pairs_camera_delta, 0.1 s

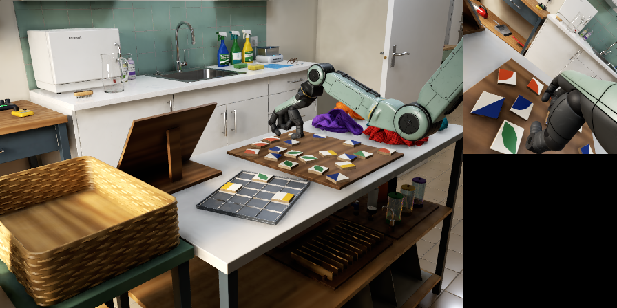R 195 -59 1482, 3 95 31, -69 -21 69, 30, tips 22 22 130, 22 91 132, 8 52 89, -14 49 79. Base. Camera 488, -2 -95 -32

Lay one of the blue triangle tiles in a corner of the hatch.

position x=+17 y=-13 z=+42 rotation rx=+0.7 ry=+2.7 rz=+1.3 grip=-1 thumb thumb_x=+0 thumb_y=+0 thumb_z=+0 index index_x=+0 index_y=+0 index_z=+0 middle middle_x=+0 middle_y=+1 middle_z=+0 ring ring_x=+0 ring_y=+0 ring_z=+0 | base forward=+0 left=+0 turn_left=+0.0
